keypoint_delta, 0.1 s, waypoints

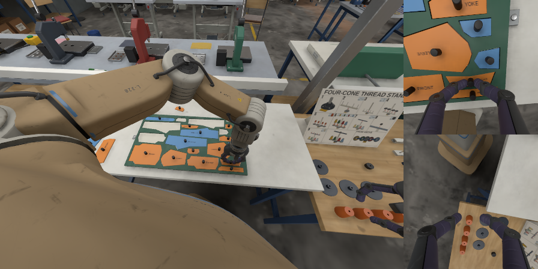R 460 423 37, -1 100 0, -8 0 100, 34, tips 0 -26 146, 0 25 146. L 132 574 238, 1 100 0, 99 -1 -13, 9, tips 0 13 146, 0 -13 146. Base. Head 28 56. Camera 603, 0 83 56, 100 0 0

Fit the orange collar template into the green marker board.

R499500501502499494501500503t500501500i500501500 L499483501522500497480501502t500512499i500488500
